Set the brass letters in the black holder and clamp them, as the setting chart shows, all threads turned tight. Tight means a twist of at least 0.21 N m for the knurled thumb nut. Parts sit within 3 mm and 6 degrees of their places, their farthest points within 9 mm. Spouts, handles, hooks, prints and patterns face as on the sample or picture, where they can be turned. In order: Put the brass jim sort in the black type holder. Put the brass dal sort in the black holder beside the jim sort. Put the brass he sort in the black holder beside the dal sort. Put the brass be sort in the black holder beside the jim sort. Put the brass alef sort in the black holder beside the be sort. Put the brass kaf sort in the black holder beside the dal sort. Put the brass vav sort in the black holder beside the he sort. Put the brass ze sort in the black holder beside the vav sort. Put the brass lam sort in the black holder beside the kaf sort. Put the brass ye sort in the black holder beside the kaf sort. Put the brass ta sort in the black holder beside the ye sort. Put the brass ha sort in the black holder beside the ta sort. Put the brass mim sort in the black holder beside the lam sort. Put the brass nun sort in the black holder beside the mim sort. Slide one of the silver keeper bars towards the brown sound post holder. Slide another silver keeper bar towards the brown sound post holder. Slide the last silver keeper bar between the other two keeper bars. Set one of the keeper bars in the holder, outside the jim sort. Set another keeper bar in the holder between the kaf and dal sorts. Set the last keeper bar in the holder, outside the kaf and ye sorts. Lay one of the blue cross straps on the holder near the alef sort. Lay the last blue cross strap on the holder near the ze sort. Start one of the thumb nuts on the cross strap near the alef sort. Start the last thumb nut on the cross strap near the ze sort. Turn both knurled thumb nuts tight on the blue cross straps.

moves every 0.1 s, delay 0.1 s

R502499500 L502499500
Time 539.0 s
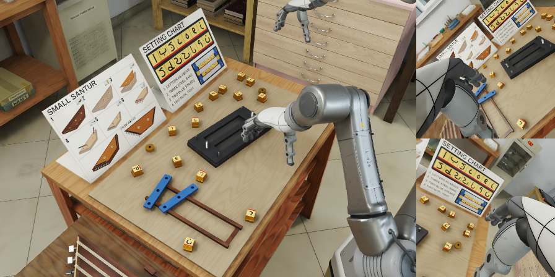C545 R571676554500600500430500572104t509490633i525612635m507613635r489613631e669640570 L538676418500600500570500428104t509510633i525388635m506387635r489387631e589684343

B504502504
B513506515
B526511530
B537517542
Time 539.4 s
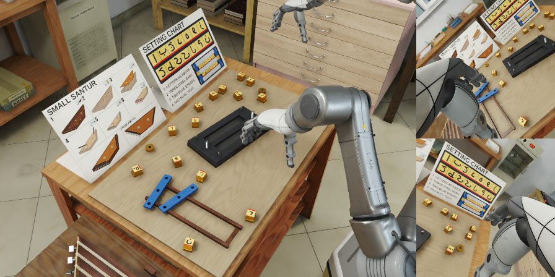C545 R562675550500600500427500569104t509490633i525612635m507613635r489613631e657640571 L536675412500600500573500431104t509510633i525388635m506387635r489387631e588684340

B544521550
B546522553
B545521552
B540519546
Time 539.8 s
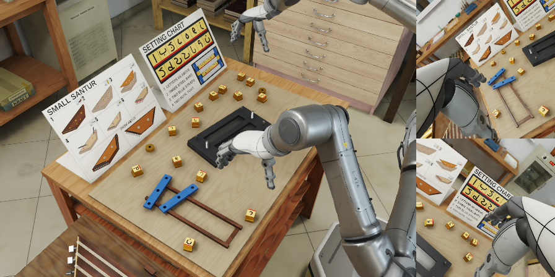C545 R525676534501600500418501557104t509490633i525612635m507613635r489613631e618640569 L520676394501600500582499443104t509510633i525388635m506387635r489387631e586684331

B531515536
B519509522
B507503509
hold
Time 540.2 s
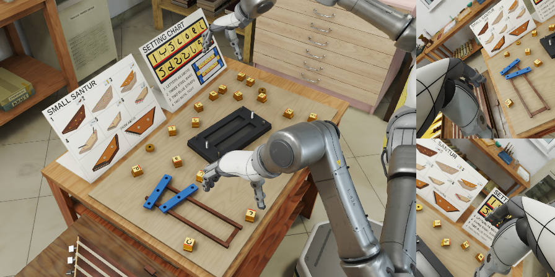C545 R510676523501600500414500550104t509490633i525612635m507613635r489613631e600639566 L516676383500600500586500450104t509510633i525388635m506387635r489387631e585684326

hold
hold
hold
hold
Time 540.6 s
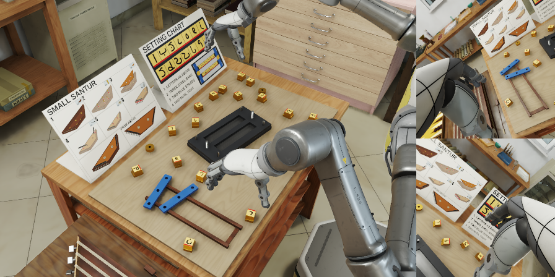C545 R511676524500600500414500550104t509490633i525612635m507613635r489613631e600640566 L516676384500600500586500450104t509510633i525388635m506387635r489387631e585684326

hold
hold
hold
hold
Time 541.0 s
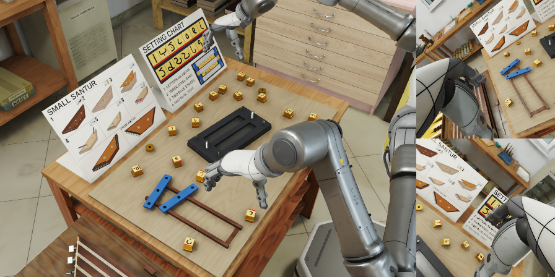C545 R511676524500600500414500550104t509490633i525612635m507613635r489613631e600639566 L517676384500600500586500450104t509510633i525388635m506387635r489387631e585684326

hold
R501500498499500500500
R502500495495501501500
R502501491491502502500e500503502
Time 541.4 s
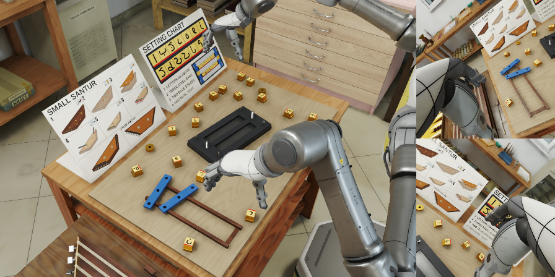C545 R511676522500600497414501551104t509490633i525612635m507613635r489613631e600640566 L516676384500600500586500450104t509510633i525388635m506387635r489387631e585684326

R503502487487503503500e501503504
R503502481483504503500e502506506
R504501476478505503500e502508507
R505499473473507502500e503509509
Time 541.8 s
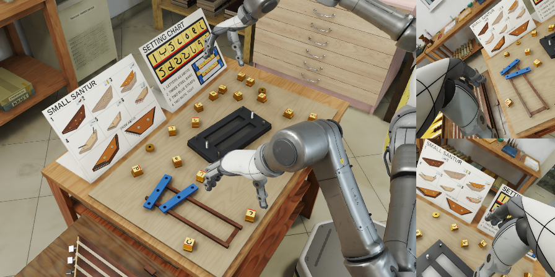C545 R511677513495596473417511554104t509490633i525612635m507613635r489613631e602642569 L516676384500600500586500450104t509510633i525388635m506387635r489387631e585684326

R506495470468509501500e504511511
R508490468464511499500e505512512
R509484468459513497500e507512514
R510477470455515494500e507514515
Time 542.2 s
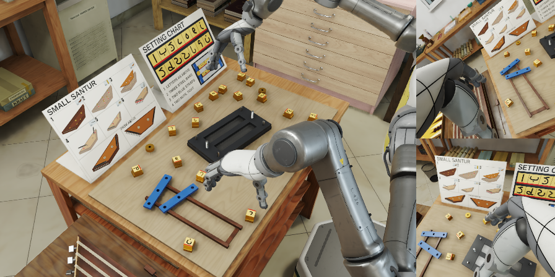C545 R514672498487570430426540554104t509490633i525612635m507613635r489613631e604646575 L516676384500600500586500450104t509510633i525388635m506387635r489387631e585684326

R510471474451518489500e508517516
R509466481448520485500e509519517
R507461490445521480500e511519518
R505457501442522475500e512519518
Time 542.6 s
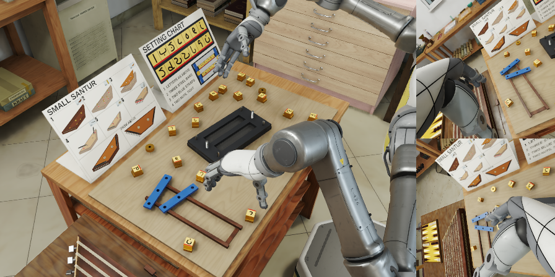C545 R516653488466501406458589516104t509490633i525612635m507613635r489613631e609652582 L516676384500600500586500450104t509510633i525388635m506387635r489387631e585684326

R501457512439522471500e514521519
R497460525437522467500e515519518
R492468537436521462500e516520518
R489478546435520459500
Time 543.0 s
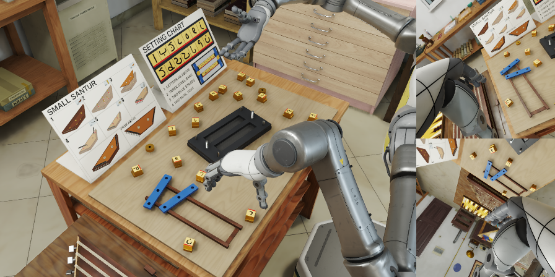C545 R511636501426457448499578438104t509490633i525612635m506613635r489613631e616658590 L516676384500600500586500450104t509510633i525388635m506387635r489387631e585684326

R487488552433520456500
R486500553433519455500
R487510547434517455500
R488519538435517455500
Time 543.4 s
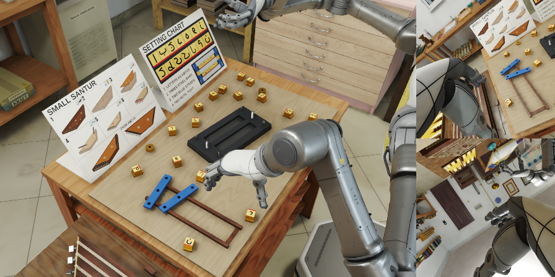C545 R504639524400497501499487401104t509490633i525612635m506613635r489613631e622663596 L516676384500600500586500450104t509510633i525388635m506387635r489387631e585684326

R490525525437517456500
R493530510441518457500
R496533495446519457500e491481491
R501535484452521458500e488469486
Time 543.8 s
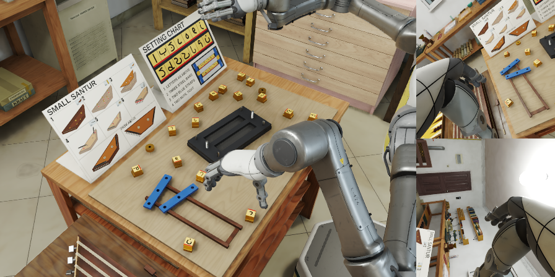C545 R501653528417555502455435439104t509490633i525612635m506613635r489613631e622659595 L516676384500600500586500450104t509510633i525388635m506387635r489387631e585684326

R508536479458524460500e487462482
R515536480465528462500e488459479
R521536484472531464500e489456476
R527536490479533468500e490457474
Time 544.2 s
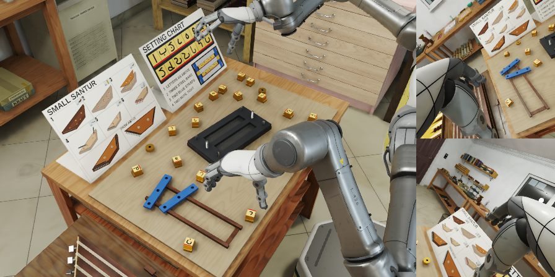C545 R507671519457589486410457501104t509490633i525612635m506613635r489613631e618642587 L516676384500600500586500450104t509510633i525388635m506387635r489387631e585684326

R531534497485535472500e492460474
R535530504490536475500e494462474
R537525509495536479500e496464474
R539520513499534482500e497468474
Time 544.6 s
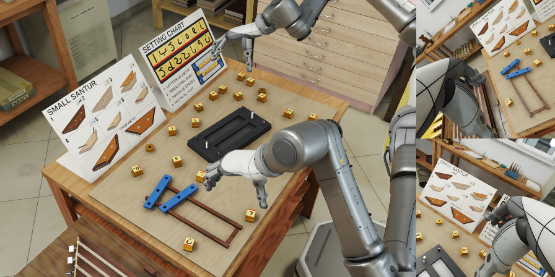C545 R522685520484597484416495554104t509490633i525612635m506613635r489613631e616627578 L516676384500600500586500450104t509510633i525388635m506387635r489387631e585684326

R538515516502532485500e499472477
R536510517505529489500e499475478
R533506517506525491500e499479480
R529503515506521493500e499483482
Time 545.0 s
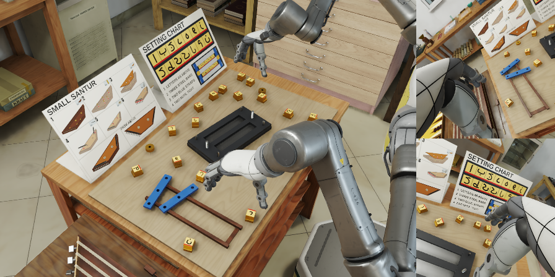C545 R538690527495600492446504584104t509490633i525612635m506613635r489613631e617616570 L516676384500600500586500450104t509510633i525388635m506387635r489387631e585684326

R525501513506517495500e499486485
R520500510505513496500e499490487
R514499507504509497500
R508499503
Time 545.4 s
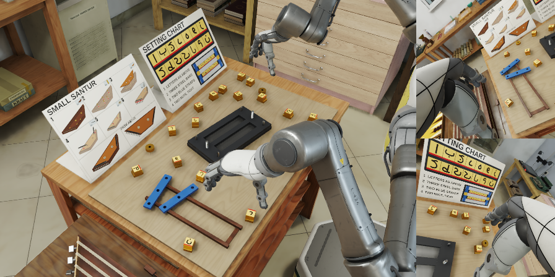C545 R546691532499600499465501594104t509490633i525612635m506613635r489613631e618612566 L516676384500600500586500450104t509510633i525388635m506387635r489387631e585684326

R503499501501501499500
R502499501
hold
hold
hold
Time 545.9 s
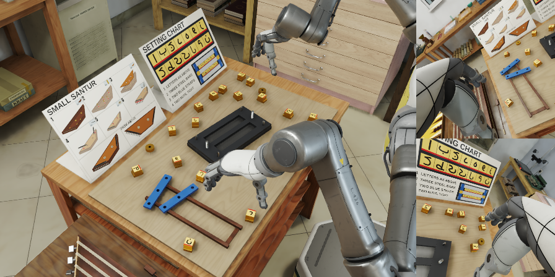C545 R547691532500600500466500594104t509490633i525612635m506613635r489613631e618611566 L516676384500600500586500450104t509510633i525388635m506387635r489387631e585684326

hold
R502499500
hold
R502498501
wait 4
Rr499486501
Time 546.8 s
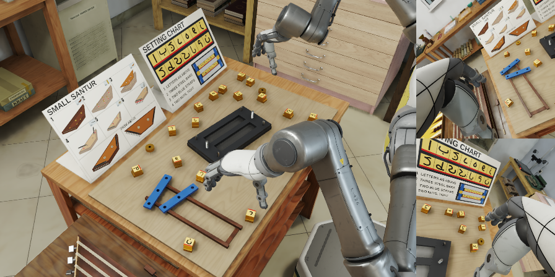C545 R547690532500600500466500594104t509490633i525612635m506613635r489613631e618611566 L516676384500600500586500450104t509510633i525388635m506387635r489387631e585684326

Rr499458493
Ri501500500r500435464
Rr501449445
Rr502475454
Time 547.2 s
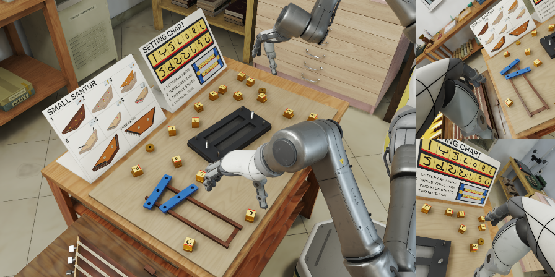C545 R547690532500600500466500594104t509490633i526612635m506613635r488547598e618611566 L516676384500600500586500450104t509510633i525388635m506387635r489387631e585684326

hold
Rr501499493
Rr500501495
Rr500501496
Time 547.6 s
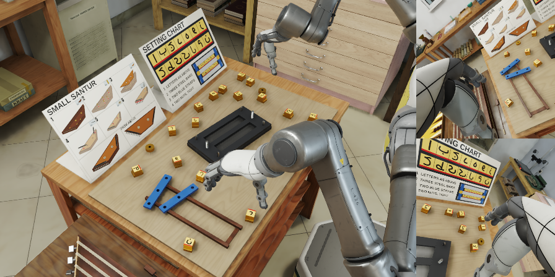C545 R547690532500600500466500594104t509490633i526612635m506613635r490543574e618611566 L516676384500600500586500450104t509510633i525388635m506387635r489387631e585684326

Lr499514501
Lr499542493
Li501500500r500565465
Lr501551445
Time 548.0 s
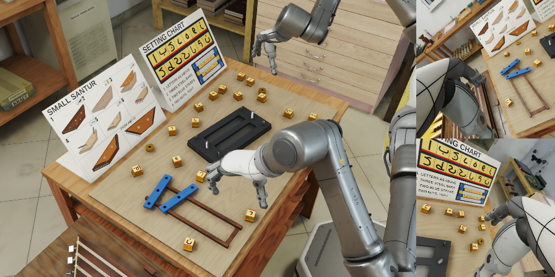C545 R547691532500600500466500594104t509490633i526612635m506613635r489544572e618611566 L516676384500600500586500450104t509510633i525388635m506387635r488445611e585684326

Lr502525454
hold
Lr501501493
Rt500503501i500499500m500499500 Lr500500495
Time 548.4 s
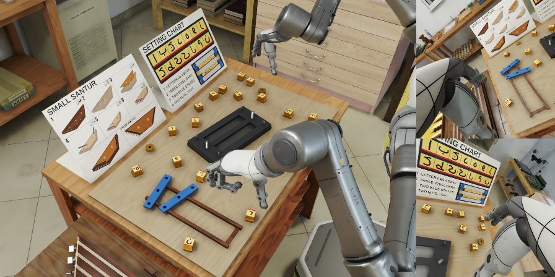C545 R547690532500600500466500594104t509490633i526612635m506613635r489544572e618611566 L516676384500600500586500450104t509510633i526388635m506387635r490457575e585684326

R502500501500501500500t501506501i500495501m500496500
R501502502500503500500t501509500i500492500m500492500
R499506505500506500500t502510500i500490500m500490500
R497510509500509501500t502510500i500490500m500489500
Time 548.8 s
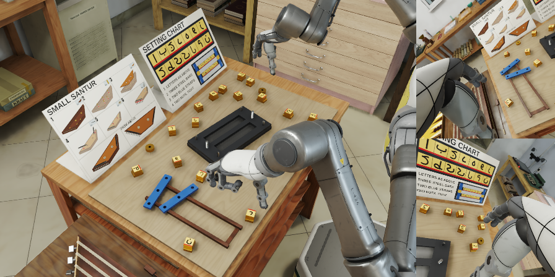C545 R546692533500600500470500596088t510500634i526603635m506605635r489544572e617612565 L516676384500600500586500450104t509510633i526388635m506387635r489457572e585684326

R495515513500514501500t502510500i500490500m500490500
R494520516500519500500t502510500i500490500m500489500
R492524519500522500500t502510500i500490500m500489500
R490526522501525500500t502510500i500490500m500489500
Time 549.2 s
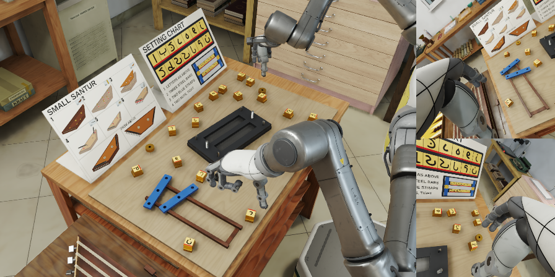C545 R543700540500600500496500600063t512512634i526590636m506591635r489544572e611618564 L516676384500600500586500450104t509510633i526388635m506387635r489457572e585684326

R490528523501526500500t502510500i500489500m500489500
R490529524500527500500t500501500i500499500m500499500e479525491
R490528524500527501500t501513498i499493499m500493498r500500498
R490528523501526501500t500499500i500497500m500498500r500499500
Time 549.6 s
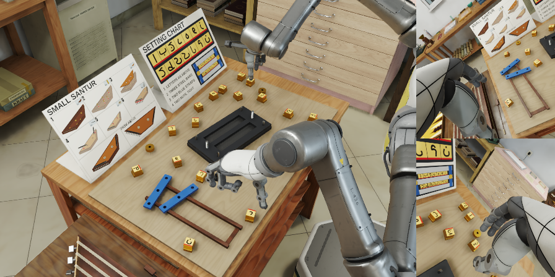C545 R538713550500600500536500593047t514520634i525583635m506583635r489544571e603628561 L516676384500600500586500450104t509510633i526388635m506387635r489457572e585684326

R490529523501526500500t500502500m500496500r500500501
R490528523500526500500t500509499i500495500m500496500r500500499e480529485
R490526522500525501500t500499500i501500500m501500500r500501500e481527483
R491523520501523501500t500498501i500501500m500500501e484529484
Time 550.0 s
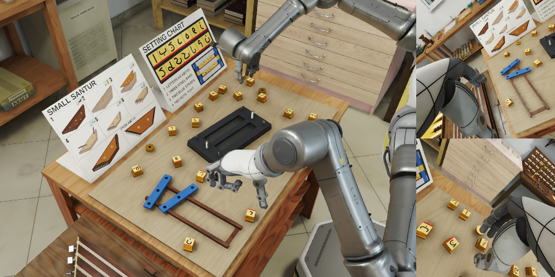C545 R533726560500600500569500572033t515528633i525577635m507578635r489544570e595641556 L516676384500600500586500450104t509510633i526388635m506387635r489457572e585684326

R494521516501518500500m500501501r500500501e485528483
R496519513500514500500e489525485
R497518509500509501500
R499521505501505501500
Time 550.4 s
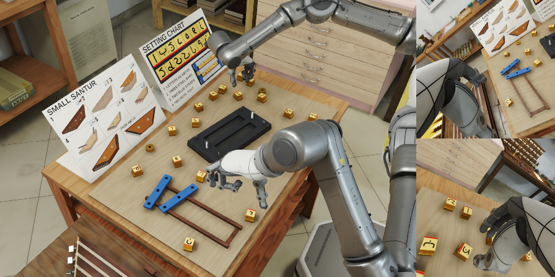C545 R530736566500600500584500554041t514522634i525579635m507579636r489544571e590651552 L516676384500600500586500450104t509510633i526388635m506387635r489457572e585684326

R501518502
R502512501
R502506500500500500500
hold
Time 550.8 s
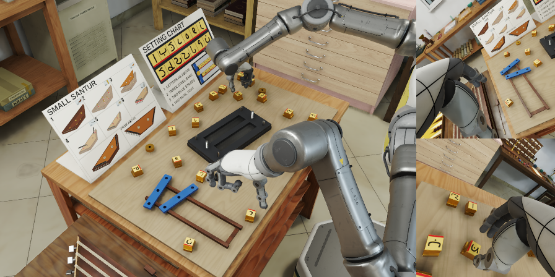C545 R530741566501600500585499553041t514522635i525579635m507579636r489544571e589656551 L516676384500600500586500450104t509510633i526388635m506387635r489457572e585684326

hold
hold
R501504501t501503500i500497500m500497500
R500510501500500501500t501506499i500498500m500498499
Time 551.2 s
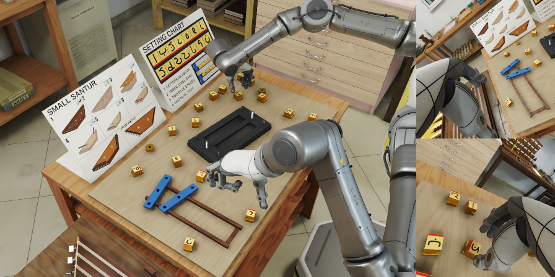C545 R530742566500600500585499553040t514522635i525578635m507578636r489544571e589657551 L516676384500600500586500450104t509510633i526388635m506387635r489457572e585684326

R501514501t501513497i500495499m500494498r500500498
R501514501t500502500i500498500m500497500r500499500
R502511501m500499501r500500501
R502507501t499501500i500498500m500499500r499500500
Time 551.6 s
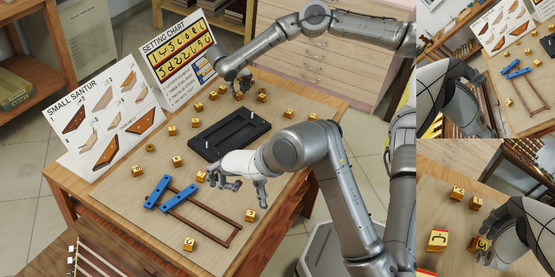C545 R529748566500600500585500553030t515528634i525575635m507574635r489543571e588662551 L516676384500600500586500450104t509510633i526388635m506387635r489457572e585684326

Rt500499500i500499500m500499500r500501500
R502501500t500503500i500496500m500496500
Rt500502500i500496500m500496500
Rt500503500i500495500m500495500
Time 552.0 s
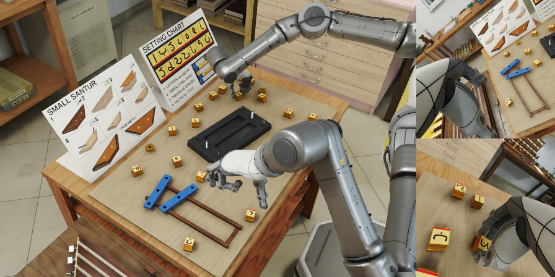C545 R529749566500600500585500553025t515530634i525571635m507571635r489544571e588662551 L516676384500600500586500450104t509510633i526388635m506387635r489457572e585684326

Rt500503500i500495500m500495500
Ri500499499m500499499
Rt501512497i499496499m500496498r500500498
Rt502521493i499492497m500492496r500500497
Rt502522493i499490497m500490496r500500497
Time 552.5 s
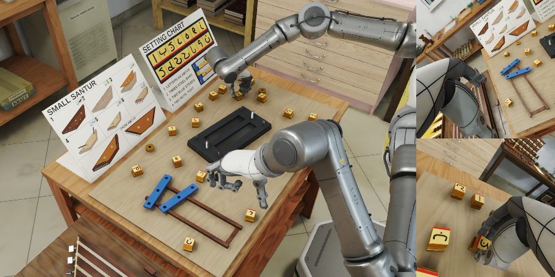C545 R529749566500600500585500553021t516532634i525570635m507570635r489544569e588662551 L516676384500600500586500450104t509510633i526388635m506387635r489457572e585684326

R502498500t502521493i498488497m499489496r500500497
R502493500t502520494r500500497
R501485500499499500500t502520494m499489496r500500497
R501474499499497500500t502521493r500500497
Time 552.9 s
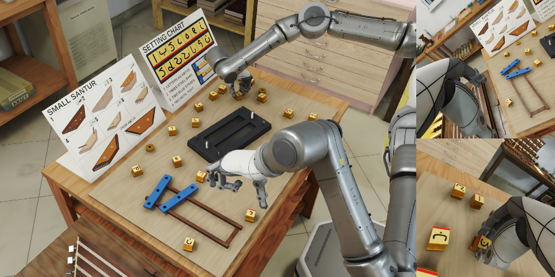C545 R529748566500600500585500553020t516532634i525569636m506569635r489544566e588661551 L516676384500600500586500450104t509510633i526388635m506387635r489457572e585684326

R501464497500493500500t502521493r500501497e503473498
R499464491500484500500t502521493r500501497
R496470485500474500500t502521493r500501497
R494482480500466500500t501521493
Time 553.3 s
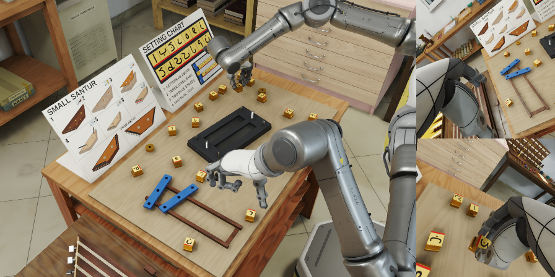C545 R528734563500600500574500567020t516532634i525569636m506569635r489545562e591647551 L516676384500600500586500450104t509510633i526388635m506387635r489457572e585684326

R494492477500462500500t501521493r499501498
R494498477499461500500t501521493e506480499
R493499477499460501500t501521493i499489496
R493498477500460501500t501521493r500501500
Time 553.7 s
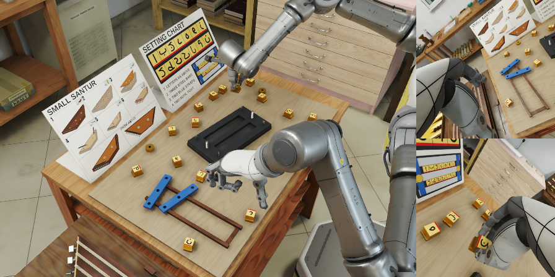C545 R524731552500600500518500598020t516532634i525569635m506569635r489546560e594637552 L516676384500600500586500450104t509510633i526388635m506387635r489457572e585684326

R494498477500460501500t501521493
R494498477499460500500t501521493e508490509
R494499477499460500500t501521493i499490497e508492510
R493499477499460501500t501521493e508496513
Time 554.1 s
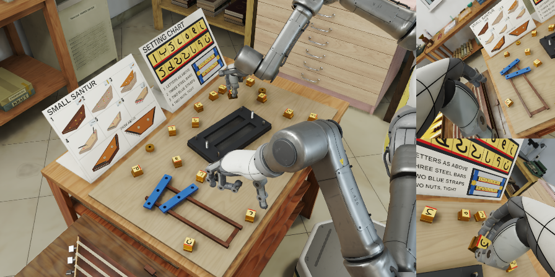C545 R521731543501600500466500594020t516532634i525569635m506569635r489547560e598632556 L516676384500600500586500450104t509510633i526388635m506387635r489457572e585684326

R493499477499460501500t501521493e508499515
R493499478499460501500t501521493e508502517
R493499477499460500500t501521493e507505517
R493499477498460500500t501521493e506506515
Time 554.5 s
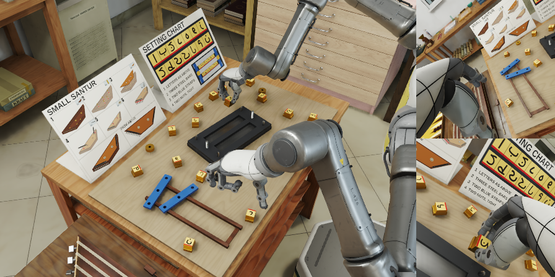C545 R518731533501600501418500558020t516532634i526569635m506569635r489547560e601632562 L516676384500600500586500450104t509510633i526388635m506387635r489457572e585684326

R492499478498460501500t501521493e504507512
R492498478499460501500t501521493e502506508
R493498478499460501500t501521493e498502499
R493499478498460500500t501521493
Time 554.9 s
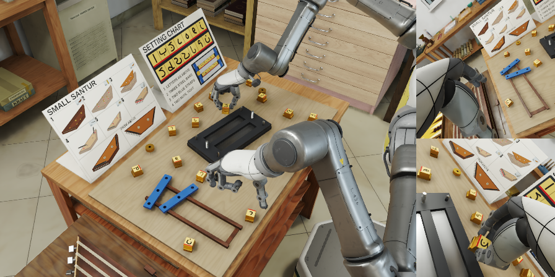C545 R514731522501600501400501501020t516532634i526569635m506569635r489547560e602632564 L516676384500600500586500450104t509510633i526388635m506387635r489457572e585684326

R493500477498460500500t501521493
R492499478499463501500t501521493e480474425
R491498482499468502500t501521493
R495502488500478501500t501521493
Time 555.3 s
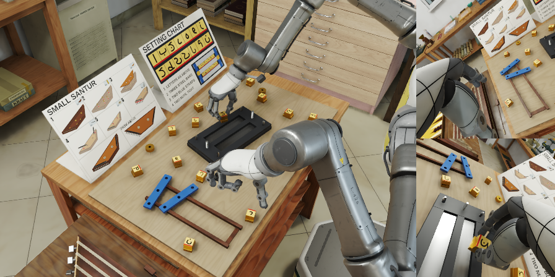C545 R511732512501600500416501446020t516532634i526569635m506569635r489547560e596625540 L516676384500600500586500450104t509510633i526388635m506387635r489457572e585684326

R500511494500487500500t500521493e490517493
R501513500t500521493e493519508
R501510502499499500500t500521493e495515508
Rt500521493
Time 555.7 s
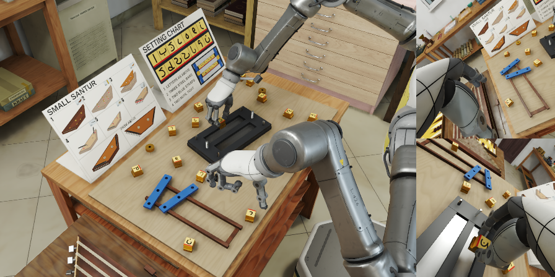C545 R510737510501600500427501432020t516532634i526569635m506569635r489547560e593630540 L516676384500600500586500450104t509510633i526388635m506387635r489457572e585684326

R501499499t500521493
Rt500521493
Rt500521493
R502499501t500521493
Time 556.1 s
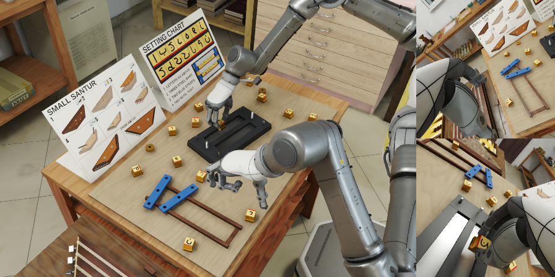C545 R510737510501600500426501432020t516532634i526569635m506569635r489547560e593631541 L516676383500600500586500450104t509510633i526388635m506387635r489457572e585684326

R502500500500499500500t500521493
R502502498500498500500t500521493e498507502
R502504498t500521493
R502505500t500521493
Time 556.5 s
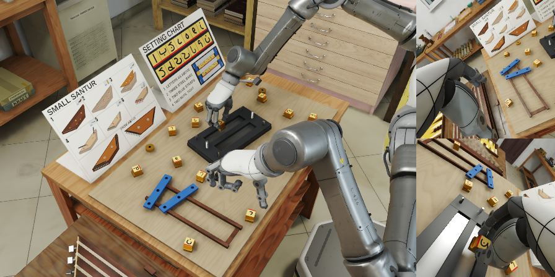C545 R510738509501600500428501431020t516532634i526569635m506569635r489547560e593633542 L516676384500600500586500450104t509510633i526388635m506387635r489457572e585684326

R502504500500500501500t500521493
R502503500t500521493
R502504501t500521493
R502505500t500521493
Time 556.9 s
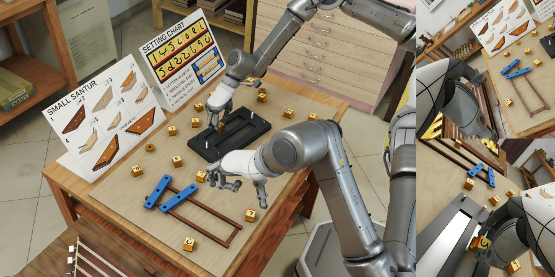C545 R510741509500600500428500431020t516532634i526569635m506569635r489547560e592635544 L516676384500600500586500450104t509510633i526388635m506387635r489457572e585684326

R502504500t500521493
R502503500t500521493
R502503501t500521493m500490496
R502504501t500521493
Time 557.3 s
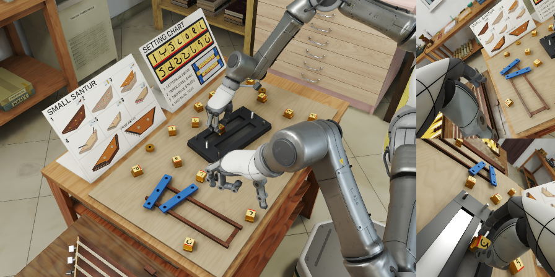C545 R510743509500600500428500431020t516532634i526569635m506569635r489547560e592636545 L516676384500600500586500450104t509510633i526388635m506387635r489457572e585684326

R501504500t500521493
R501503500t500521493
R502501500t500521493
Rt500521493
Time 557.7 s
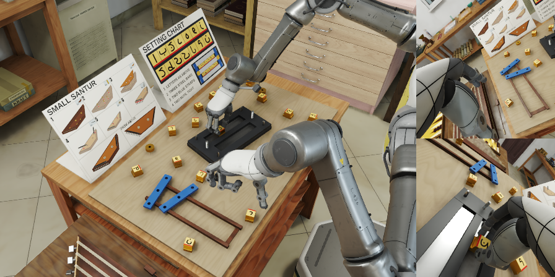C545 R510745509500600500428500431020t516532634i526569635m507569635r489547560e591638545 L516676384500600500586500450104t509510633i526388635m506387635r489457572e585684326

Rt500521493
Rt500521493
R501500500t500517495i499492498m500492497
R501499500t500507498i499497499m500497499
